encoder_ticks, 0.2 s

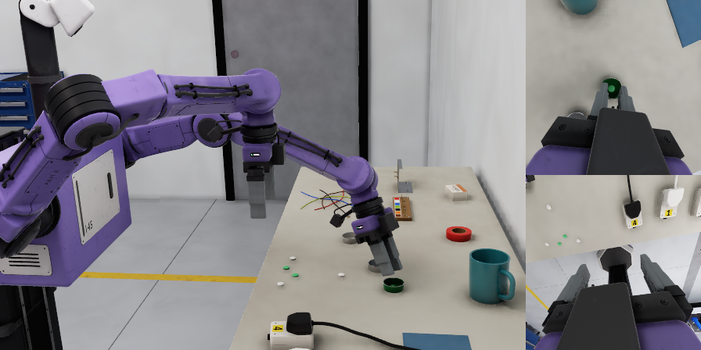R joints 138 17 58 87 106 99 -157, 488 -48 251, 0 0 -100, 0 -100 0, 94. L joints 111 -11 -4 46 40 -51 -27, 732 105 49, 35 -25 -90, -57 -82 0, 21. Torso joints 716. Camera 699 -1172 651, -17 94 -29, 98 17 -5
3618,2238,2711,3037,3257,3174,265,94,3309,1919,2003,2574,2499,1469,1743,21,716

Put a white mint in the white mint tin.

3619,2237,2711,3037,3257,3174,266,94,3447,1945,2045,2815,2501,1575,1619,24,716
